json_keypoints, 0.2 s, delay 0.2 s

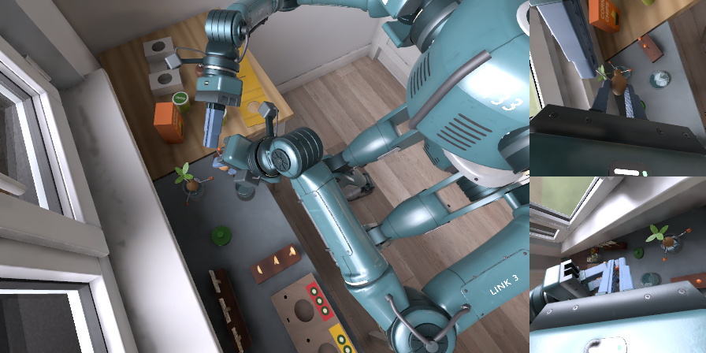R 533 -114 233, 46 71 -54, 34 -69 -63, 7. L 521 -71 195, 49 -44 -75, -66 38 -65, 27. Base. Camera 520 186 717, -11 -37 -92, -94 35 -2
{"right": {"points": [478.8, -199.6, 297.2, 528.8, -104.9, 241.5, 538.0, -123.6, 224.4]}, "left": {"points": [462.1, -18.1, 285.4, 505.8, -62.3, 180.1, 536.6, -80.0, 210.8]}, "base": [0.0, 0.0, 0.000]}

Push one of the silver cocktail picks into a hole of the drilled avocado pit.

{"right": {"points": [477.9, -195.4, 290.3, 528.1, -103.1, 231.5, 534.9, -117.0, 218.8]}, "left": {"points": [461.6, -18.8, 288.4, 514.9, -69.4, 193.0, 527.8, -76.9, 206.3]}, "base": [-0.2, 0.1, 0.000]}
